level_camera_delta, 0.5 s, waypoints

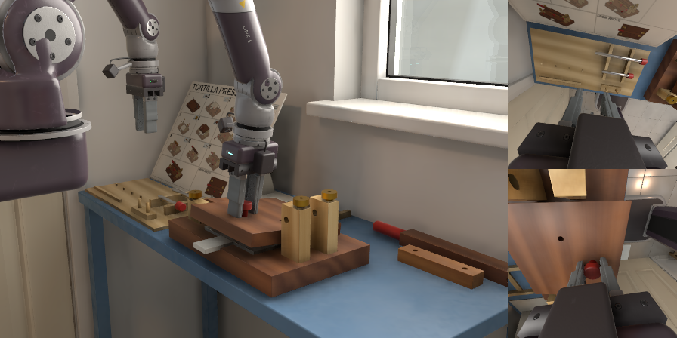R -21 312 978, -12 99 6, -71 -5 -70, 29. L -252 218 1311, -1 100 0, 59 0 -81, 36. Base. Camera 409, 0 24 97, 100 1 0

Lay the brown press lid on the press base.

R497507504495499490490 L500500500 B500500500
